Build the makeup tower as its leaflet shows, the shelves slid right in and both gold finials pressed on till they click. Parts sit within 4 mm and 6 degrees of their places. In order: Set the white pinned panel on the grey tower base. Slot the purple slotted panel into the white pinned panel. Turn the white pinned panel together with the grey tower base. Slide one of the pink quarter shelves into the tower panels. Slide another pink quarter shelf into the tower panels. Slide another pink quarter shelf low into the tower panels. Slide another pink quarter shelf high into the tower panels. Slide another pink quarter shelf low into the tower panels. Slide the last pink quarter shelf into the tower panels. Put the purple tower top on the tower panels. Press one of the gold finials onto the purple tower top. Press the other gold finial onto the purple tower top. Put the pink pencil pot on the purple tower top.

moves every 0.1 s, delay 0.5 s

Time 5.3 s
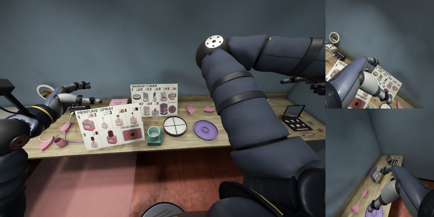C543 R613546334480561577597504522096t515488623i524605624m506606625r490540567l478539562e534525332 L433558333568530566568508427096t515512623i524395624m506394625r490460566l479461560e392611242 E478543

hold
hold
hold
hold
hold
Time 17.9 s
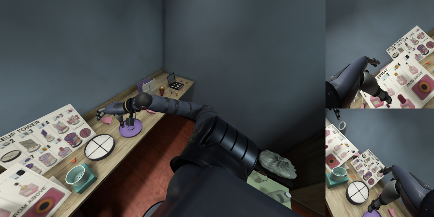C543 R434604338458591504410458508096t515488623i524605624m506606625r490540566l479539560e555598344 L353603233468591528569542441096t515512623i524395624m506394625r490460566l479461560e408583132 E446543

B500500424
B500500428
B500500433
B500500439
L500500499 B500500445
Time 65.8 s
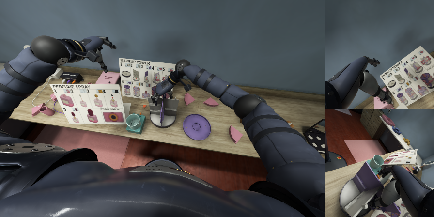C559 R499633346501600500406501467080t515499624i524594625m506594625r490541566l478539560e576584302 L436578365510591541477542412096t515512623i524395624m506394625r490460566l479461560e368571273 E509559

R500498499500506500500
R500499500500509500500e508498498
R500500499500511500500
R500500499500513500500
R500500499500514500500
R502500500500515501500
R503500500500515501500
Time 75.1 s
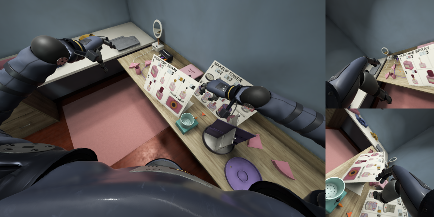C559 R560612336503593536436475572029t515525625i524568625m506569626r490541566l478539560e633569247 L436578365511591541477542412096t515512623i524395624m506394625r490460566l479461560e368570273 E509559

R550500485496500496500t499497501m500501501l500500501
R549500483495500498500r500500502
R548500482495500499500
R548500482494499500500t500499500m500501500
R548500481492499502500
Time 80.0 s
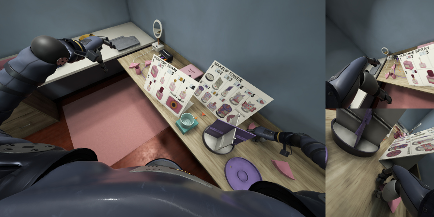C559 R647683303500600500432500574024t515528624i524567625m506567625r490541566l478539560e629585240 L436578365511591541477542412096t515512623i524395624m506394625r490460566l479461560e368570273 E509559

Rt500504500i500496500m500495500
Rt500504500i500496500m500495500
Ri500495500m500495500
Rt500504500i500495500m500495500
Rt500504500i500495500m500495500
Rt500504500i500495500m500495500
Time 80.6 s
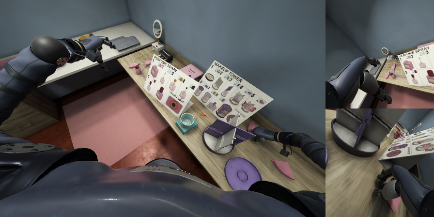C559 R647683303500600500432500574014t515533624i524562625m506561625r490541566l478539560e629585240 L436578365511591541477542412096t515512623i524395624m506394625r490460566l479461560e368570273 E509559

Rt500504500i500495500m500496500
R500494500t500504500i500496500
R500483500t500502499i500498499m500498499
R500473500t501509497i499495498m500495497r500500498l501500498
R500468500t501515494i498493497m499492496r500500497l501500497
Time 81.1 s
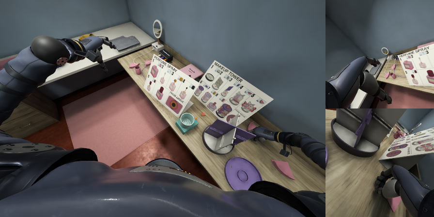C559 R647683303500600500432500574000t515539624i524555625m506553625r490541566l478539560e629585240 L436578365511591541477542412096t515512623i524395624m506394625r490460566l479461560e368570273 E509559

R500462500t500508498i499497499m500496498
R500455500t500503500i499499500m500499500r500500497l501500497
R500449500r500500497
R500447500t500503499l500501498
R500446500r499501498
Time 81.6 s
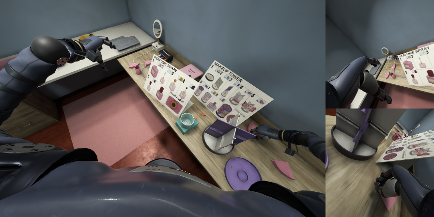C559 R647673303500600500432500574000t515543624i524550625m506550625r490540564l479539558e633577235 L436578365511591541477542412096t515512623i524395624m506394625r490460566l479461560e368570273 E509559

R500446501r499501500
R499446500i500497499
R498447500500499500500t500504499
R492449501500496498500
R482453501502492495500
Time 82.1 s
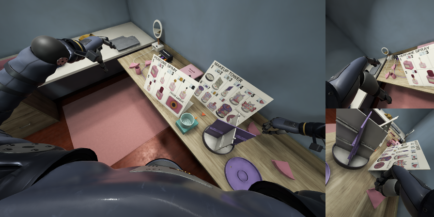C559 R647645303500600500432500574000t515542624i523551626m507550625r490541561l479540555e637559225 L436578365511591541477542412096t515512623i524395624m506394625r490460566l479461560e368570273 E509559

R471464502504488493500
R462480502505485491500
R458492502506483490500l500500501
R457498502507482490500
R457500501507481492500e500501496
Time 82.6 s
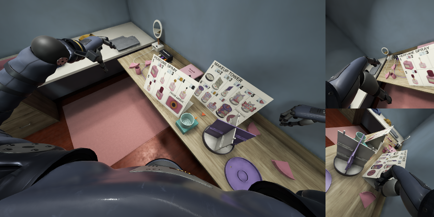C559 R643617303504600502428502569000t515542624i524551625m507550625r490541561l479540555e636546217 L436578365511591541477542412096t515512623i524395624m506394625r490460566l479461560e368570273 E509559

R455501499507480494500
R452500497506479496500
R450501493502479499500
R450500492499479501500
R452500490495479503500
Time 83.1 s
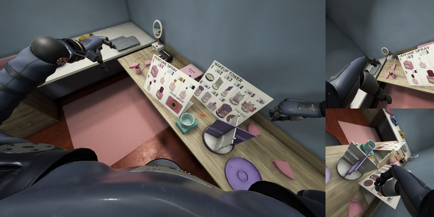C559 R621612305519597517411510544000t515542624i524551625m507550625r490541561l478540556e635542213 L436578365511591541477542412096t515512623i524395624m506394625r490460566l479461560e368571273 E509559

R454500488492480504500
R456500487489481504500
R457499486488482504500
R457499486487483503500
R459503487488484502500
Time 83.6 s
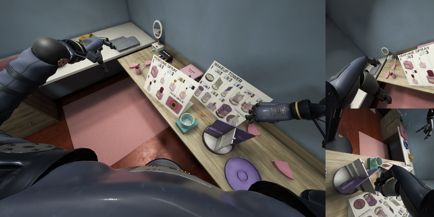C559 R594612302512596526401511506000t515542624i524551625m507550625r490541561l478540556e637548218 L436578365511591541477542412096t515512623i524395624m506394625r490460566l479461560e368571273 E509559

R465509489489485501500
R475514492492489500500
R487518496496495500500
R496515498
R500507499500500501500
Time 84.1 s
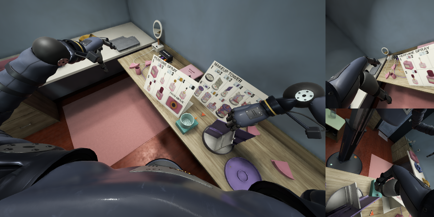C559 R570612293501600507404503471000t515542624i524551625m507550625r490541561l478540556e636564236 L436578365511591541477542412096t515512623i524395624m506394625r490460566l479461560e368571273 E509559

hold
R500500500
hold
hold
hold
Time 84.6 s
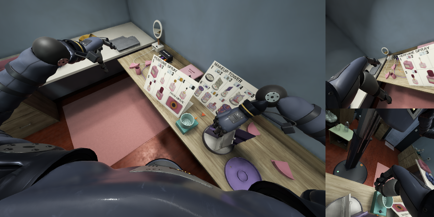C559 R563619291500600499408500461000t515542624i524551625m507550625r490541561l478540556e633571244 L436578365511591541477542412096t515512623i524395624m506394625r490460566l479461560e368571273 E509559

hold
hold
hold
hold
hold
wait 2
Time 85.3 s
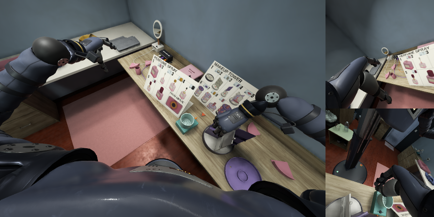C559 R563619291500600500408499461000t515542624i524551625m507550625r490541561l478540556e633571244 L436578365511591541477542412096t515512623i524395624m506394625r490460566l479461560e368571273 E509559

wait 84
E499500
E486499
E461498
E428497
E396496
E371495
E357494
E354494
E362494
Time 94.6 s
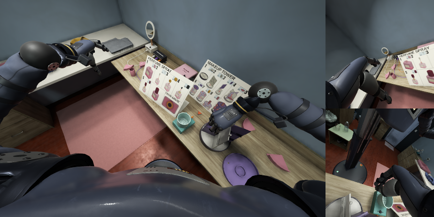C559 R554620299500600499414499448000t515542624i524551625m507550625r490541561l478540556e631571262 L419578355505591542490542410096t515512623i524395624m506394625r490460566l479461560e364571255 E501558

E382495
E412496
E448498
hold
hold
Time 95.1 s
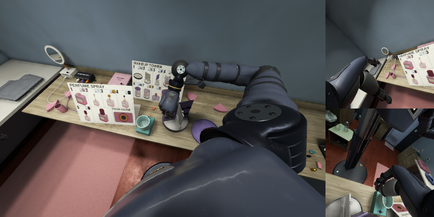C557 R495620319500600499472499404000t515542624i524551625m507550625r490541561l478540556e577572343 L357579269475591534553542427096t515512623i524395624m506394625r490460566l479461560e385571158 E459557

hold
hold
hold
hold
hold
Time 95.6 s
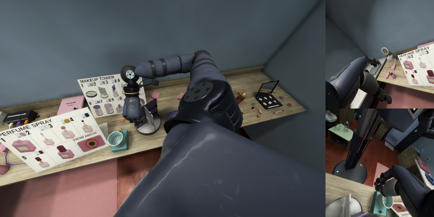C556 R469620314500600499502499400000t515542624i524551625m507550625r490541561l478540556e539572362 L353579224466591525573542446096t515512623i524395624m506394625r490460566l479461560e413571126 E441556

hold
Re500505499
Re500512497
Re500517495
Re500520493
Re499521492
Re498523491
Re497526489
Re496527487
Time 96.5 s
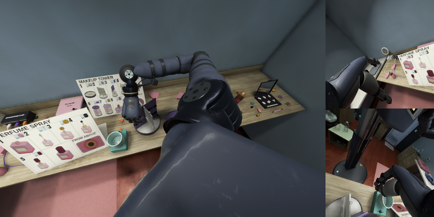C556 R469620314500600499502499400000t515542624i524551625m507550625r490541561l478540556e539576361 L353579224466591525573542446096t515512623i524395624m506394625r490460566l479461560e413571126 E441556

Re495526486
hold
hold
hold
hold
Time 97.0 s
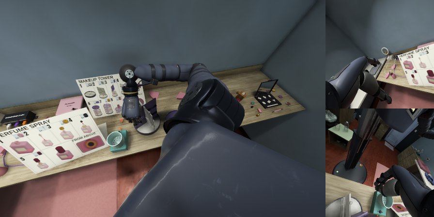C556 R469619314500600499502499400000t515542624i524551625m507550625r490541561l478540556e539589355 L353578224466591525573542446096t515512623i524395624m506394625r490460566l479461560e413571126 E441556

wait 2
R500486501500501501500t500502499i499500500m500500499r500500501
R499473502500503502500t500495500i500506501m500506500r500500502l501500501e497494504
R496475507501509505500t500488500i500510500m500513500r500499503l501499503
R492485513501516508500t500486500i501513500m500515500r500499503
R492493515501518510500i500511500r500499503l500499502
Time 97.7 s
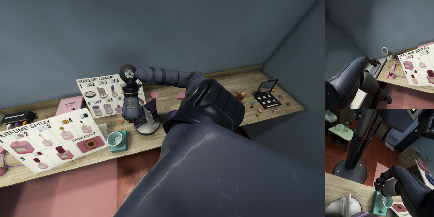C556 R469620314500600499502499400000t515542624i524551625m507550625r490541561l478540556e538593353 L353579224466591525573542446096t515512623i524395624m506394625r490460566l479461560e413571126 E441556

R492498515502519510500i500507500l500500502
R491500516503519510500l500500501
R491500516504519510500
R493500517503520509500e526491492
R496500519503520508500e524496490
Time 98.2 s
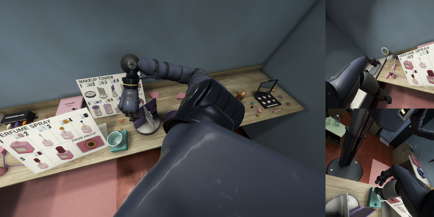C556 R466610319489599502482500402020t515529624i524564626m507565625r490540565l479539559e545587355 L353579224466591525573542446096t515512623i524395624m506394625r490460566l479461560e414571126 E441556

R498501522503520507500e522501488
R499501523502521506500e518507486
R500500524501521505500e516513483
R502500526501521505500
R505500528501521505500
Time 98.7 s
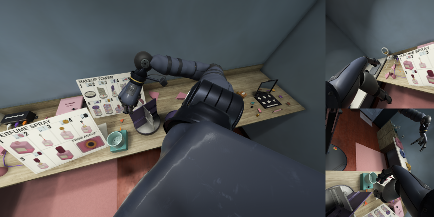C556 R461610327476596513450499413024t515528624i524566626m507567625r490540566l478539560e559582351 L353579224466591525573542446096t515512623i524395624m506394625r490460566l479461560e414571126 E441556

R507500528501521504500
R509500529501521503500
R511500530501522503500
R514500530501522502500
R516500530500521502500
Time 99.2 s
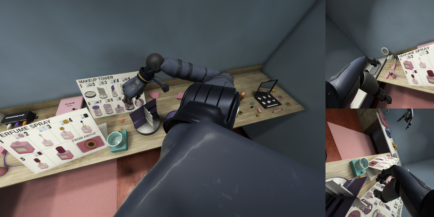C556 R462610342474593525421494439024t515528624i524566626m507567625r490540566l478539560e568589342 L353579224466591525573542446096t515512623i524395624m506394625r490460566l479461560e414571126 E441556

R518500530500521502500
R521500531500522501500
R523500530500522500500
R524500529500522500500
R526500528500522500500
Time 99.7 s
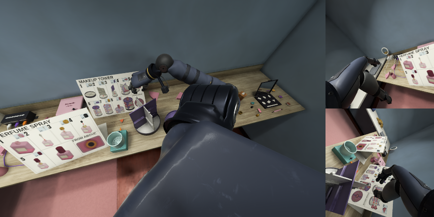C556 R468610358481592536404489476024t515528624i524566626m507567625r490540566l478539560e572596332 L353579224466591525573542446096t515512623i524395624m506394625r490460566l479461560e414571126 E441556

R528500527499521500500
R531500526499521499500
R533499526499522499500
R534499524499522499500
R534500522499522499500
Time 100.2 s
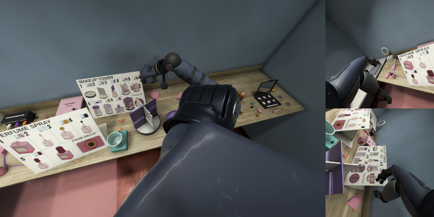C556 R481610375495592540402487517024t515528624i524566626m507567625r490540566l478539560e573601325 L353579224466591525573542446096t515512623i524395624m506394625r490460566l479461560e414571126 E441556

R536500520498522499500
R537499518498521499500
R538499516498521498500
R539500514498521498500
R539500512497521498500
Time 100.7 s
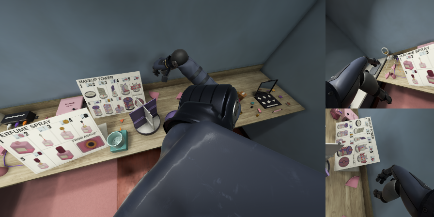C556 R499610389511593536417489555024t515528624i524566626m507567625r490540566l478539560e574604321 L353579224466591525573542446096t515512623i524395624m506394625r490460566l479461560e413571126 E441556

R540501511497522498500
R540507510497521498500
R538517509497520498500
R530532507497516499500
R520544505498510499500
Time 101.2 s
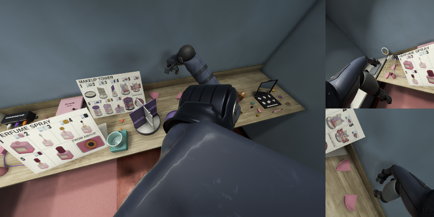C556 R521610398525594524446493584024t515528624i524566626m507567625r490540566l478539560e574605320 L353579224466591525573542446096t515512623i524395624m506394625r490460566l479461560e414571126 E441556

R510551502500505499500
R502553500e498512480
R499553500
R500553500
R500552500
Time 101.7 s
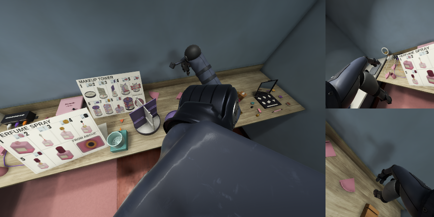C556 R540620402533594508478500598024t515528624i524566626m507567625r490540566l478539560e573608315 L353579224466591525573542446096t515512623i524395624m506394625r490460566l479461560e413571126 E441556

R499550500
R499547500
R500542499
R500532499
R500523500
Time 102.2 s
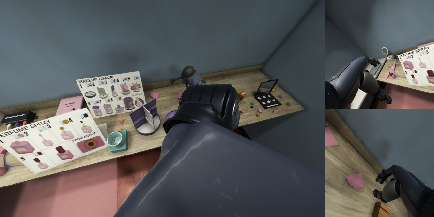C556 R542649402534594507481500598024t515528624i524566626m507567625r490540566l478539560e570615306 L353579224466591525573542446096t515512623i524395624m506394625r490460566l479461560e413571126 E441556

R500512500
hold
hold
hold
R501508499499500500500
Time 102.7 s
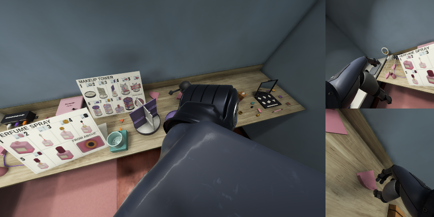C556 R542672402534594507481500598024t515528624i524566626m507567625r490540566l478539560e565619303 L353579224466591525573542446096t515512623i524395624m506394625r490460566l479461560e413571126 E441556

R502516499
R502519499
R501517499
R500514499
R500512500
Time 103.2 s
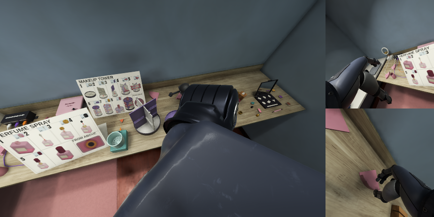C556 R542674402534594507481500598024t515528624i524566626m507567625r490540566l478539560e564620303 L353579224466591525573542447096t515512623i524395624m506394625r490460566l479461560e413571126 E441556

R500507500
hold
hold
hold
hold
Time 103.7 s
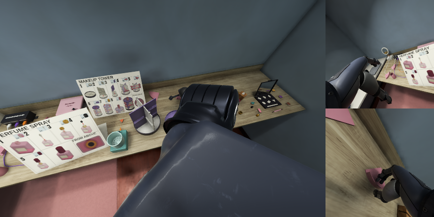C556 R543683402534594506481500598024t515528624i524566626m507567625r490540566l478539560e562621302 L353579224466591525573542446096t515512623i524395624m506394625r490460566l479461560e413571126 E441556

hold
Rt500501500i500499500
Rt500505500i500495500m500495500
hold
Rt500504500i500495500m500495500
Rt500504500i500495500m500495500
Rt500504500i500495500m500495500
Ri500495500m500495500
Ri500495500m500495500
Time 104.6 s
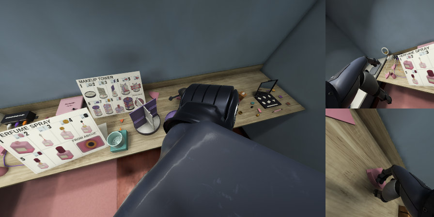C556 R542683402534594507481500598017t515531624i524563625m507563625r490540566l478539560e562621302 L353579224466591525573542447096t515512623i524395624m506394625r490460566l479461560e413571126 E441556

Rt499499500i500495500m500495500
Ri500495500m500495500
Rt500505499i500498499m500499499
Rt501514496i499495497m499496497r500501498l501500498
Rt502520493i498493496m499494496r500500497
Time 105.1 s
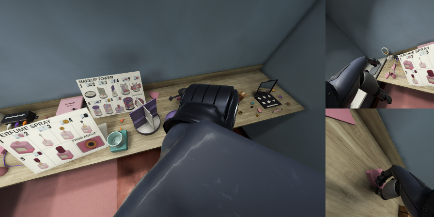C556 R543683402534594507481500598006t516535625i524556626m507556625r490540566l478539560e562621302 L353579224466591525573542447096t515512623i524395624m506394625r490460566l479461560e413571126 E441556

R500493500502500501500t502519494i498492497m499493497l501500497
R500482499506500502500t501512496i498494498m500495498r500500497
R501472499508500501500t501511497r500500497l501500497
R501467499506500501500
R493467501503496501500r500500497l500501498e514491501
